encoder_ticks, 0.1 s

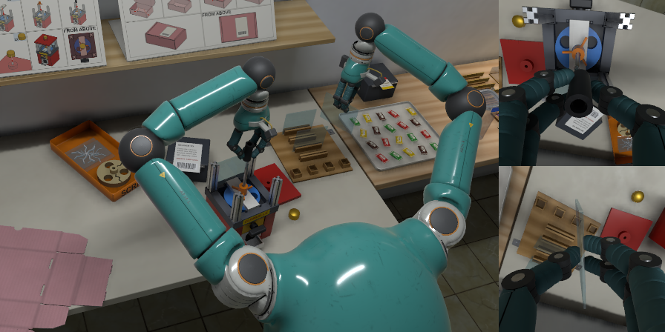R joints 138 72 -79 83 115 -107 -75, 535 -228 293, -3 6 -100, -52 85 7, 0, tips 0 -8 145, 12 7 146, -12 7 146. L joints 138 61 -67 104 119 -106 2, 431 95 291, 0 0 -100, -21 98 0, 7, tips 0 14 145, 12 -15 147, -12 -6 146. Torso joints 348. Base. Camera -531 587 1318, 63 -33 -70, -36 -93 12
3622,2863,1150,2988,3356,830,1192,0,0,-8,145,12,7,146,-12,7,146,3618,2739,1290,3226,3398,842,2069,7,0,14,145,12,-15,147,-12,-6,146,348,0,0,2048

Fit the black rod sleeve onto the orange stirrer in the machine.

3622,2863,1150,2988,3356,831,1192,0,0,7,138,12,-4,141,-12,-7,139,3620,2732,1292,3224,3396,846,2074,0,0,4,141,12,-2,142,-12,-3,144,348,0,0,2048
